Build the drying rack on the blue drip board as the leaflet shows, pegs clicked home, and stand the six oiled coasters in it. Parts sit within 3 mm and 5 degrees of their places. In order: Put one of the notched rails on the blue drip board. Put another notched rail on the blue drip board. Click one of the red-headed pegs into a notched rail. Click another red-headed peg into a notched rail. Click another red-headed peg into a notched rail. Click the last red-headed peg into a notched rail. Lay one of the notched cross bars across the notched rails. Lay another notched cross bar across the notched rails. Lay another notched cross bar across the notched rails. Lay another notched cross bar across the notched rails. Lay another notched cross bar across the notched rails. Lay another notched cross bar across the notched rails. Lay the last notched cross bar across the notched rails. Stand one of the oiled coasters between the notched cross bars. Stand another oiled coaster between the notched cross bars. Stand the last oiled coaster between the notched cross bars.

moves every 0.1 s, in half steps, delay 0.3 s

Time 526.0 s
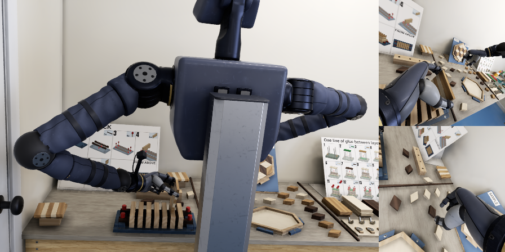C513 R563623586500600500421500562015t515526624i515568626m506543574r490540566l479539559e652537557 L501621535591540510511500401084t515502624i524404625m506403625r490457556l478458551e416568450

L530508504496500510500
L530508504496498510500
L516506502
L508506500
L504506500
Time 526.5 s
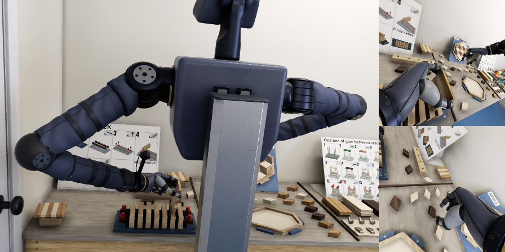C513 R563623586500600500421500562015t515526624i515568626m506543574r490540566l479539559e652537557 L504622535590543510511499401084t515502624i524404625m506403625r490457556l478458551e416570452

L498508500502502494500
L492510498502502488500
L486514498502500480500
L482518498502500474500
L482520498502500476500e528518486
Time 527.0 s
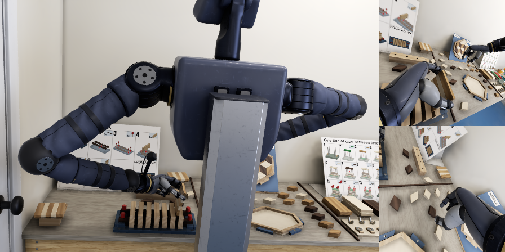C513 R563623586500600500421500562015t515526624i515568626m506543574r490540566l479539559e652537557 L506624536590543510512499401084t515502624i524404625m506403625r490457556l478458551e418573452

L486518498502498484500e524516488
L494512498502498492500
hold
L500502500
hold
